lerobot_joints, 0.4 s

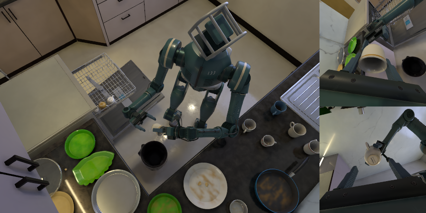R joints 13 7 16 85 117 -89 -86, 468 -175 963, 21 89 41, -96 27 -10, 88. L joints 52 13 -46 94 76 -67 85, 488 -99 990, 10 -84 -53, -43 44 -79, 66. Torso joints 367. Base. Camera 851 72 2158, -39 -18 -90, -41 91 0
{"right_j1.pos": 13.1, "right_j2.pos": 6.9, "right_j3.pos": 16.2, "right_j4.pos": 85.2, "right_j5.pos": 117.2, "right_j6.pos": -89.2, "right_j7.pos": -85.7, "right_grip.pos": 80, "left_j1.pos": 52.1, "left_j2.pos": 13.3, "left_j3.pos": -45.9, "left_j4.pos": 93.6, "left_j5.pos": 76.2, "left_j6.pos": -66.7, "left_j7.pos": 84.8, "left_grip.pos": 60, "t1.pos": 366.8, "forward.pos": 0.0, "left.pos": 0.0, "turn_left.pos": 0.0}

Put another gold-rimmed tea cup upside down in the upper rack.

{"right_j1.pos": 13.8, "right_j2.pos": 3.6, "right_j3.pos": 13.0, "right_j4.pos": 88.5, "right_j5.pos": 113.9, "right_j6.pos": -84.9, "right_j7.pos": -84.2, "right_grip.pos": 80, "left_j1.pos": 52.1, "left_j2.pos": 13.4, "left_j3.pos": -45.9, "left_j4.pos": 93.7, "left_j5.pos": 76.3, "left_j6.pos": -66.7, "left_j7.pos": 84.8, "left_grip.pos": 51, "t1.pos": 366.8, "forward.pos": -0.1, "left.pos": 0.0, "turn_left.pos": 0.0}
